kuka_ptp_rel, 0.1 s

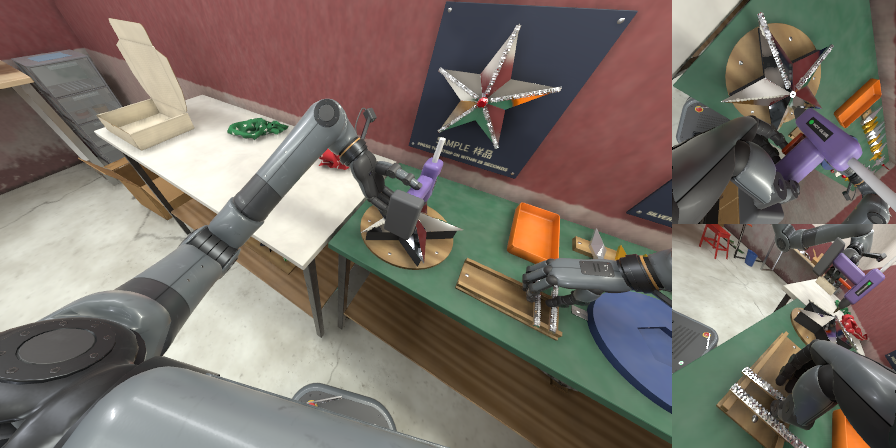R joints -11 82 7 112 115 -71 -62, 434 -380 859, -1 1 -100, 27 96 1, 20, tips 17 28 123, 25 65 125, 6 65 125, -14 65 121. L joints 46 28 -21 101 99 -94 128, 514 -53 1029, -41 -91 3, -6 6 100, 38, tips 17 -22 124, 27 -86 125, 6 -67 126, -14 -66 121. Torso joints 587. Base. Camera 127 18 1339, 65 15 -75, 23 -97 0

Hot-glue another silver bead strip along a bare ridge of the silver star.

R: PTP_REL {A1 0.19, A2 -0.20, A3 -0.44, A4 -0.15, A5 -0.23, A6 0.12, A7 -0.16}
R: GRIP(20.2)
L: GRIP(22.8)
